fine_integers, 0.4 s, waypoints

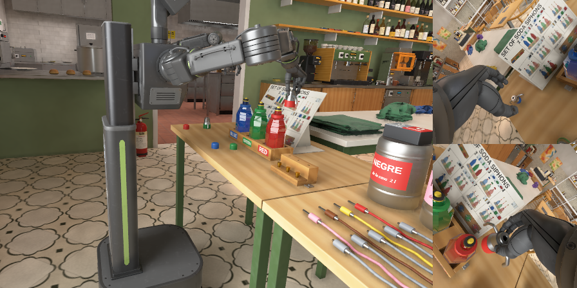R 518 -241 1018, 0 -1 -100, 96 30 0, 26, tips 13 18 104, 20 57 105, 5 57 106, -9 35 47, -18 35 43. L 513 281 1063, 0 0 -100, -95 30 0, 50, tips 13 -8 105, 20 -70 105, 5 -71 105, -8 -34 55, -18 -33 50. Base. Camera -216 -1160 1123, 40 87 -28, 91 -40 5
51784,-24108,101837,18608,25242,-51,2578,1262,1844,10404,1970,5698,10503,478,5667,10552,-853,3523,4718,-1811,3462,4261,51255,28080,106254,18607,-25281,-34,4981,1252,-808,10452,1972,-7043,10530,519,-7054,10512,-846,-3362,5524,-1794,-3251,4969,0,0,0

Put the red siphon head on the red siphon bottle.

49354,-21096,103622,14474,27876,-36,1088,1312,3535,9940,1871,4944,10313,462,4794,10231,-865,3541,4706,-1776,3464,4248,51257,28088,106251,18613,-25288,-20,4977,1240,-875,10487,2036,-7070,10521,552,-6994,10561,-849,-3364,5537,-1744,-3239,4917,-23,24,1
